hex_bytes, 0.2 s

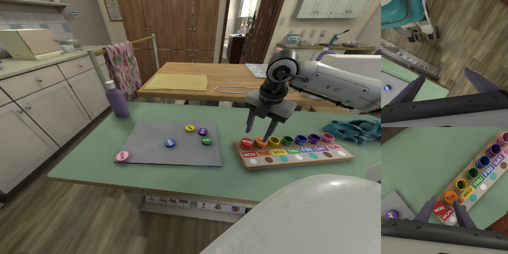R 261 340 364, 15 98 13, 66 0 -75, 58. L -392 177 39, 0 100 0, -85 0 -52, 128. Head -32 40. Camera 1360, 0 64 77, 100 0 0

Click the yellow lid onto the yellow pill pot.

7446717D285980766A7DB800800800800800800000800800
